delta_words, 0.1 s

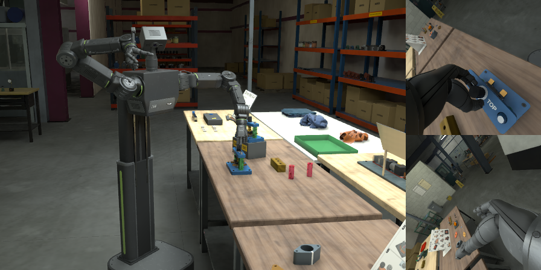R -246 72 1690, 84 23 -49, -55 30 -78, 81, tips 13 -10 103, 18 89 104, 3 90 105, -11 90 102, -24 88 86. L 203 572 2159, 1 98 22, 4 -22 98, 33, tips 13 -17 104, 20 -62 105, 6 -62 105, -8 -34 55, -18 -33 50. Base. Camera 714, 0 23 97, 100 0 0

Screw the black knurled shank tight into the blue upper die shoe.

R right 0 L near 1 ccw 35 open 1t500500500i500500500m500500500r500500500l500500500 B500500500
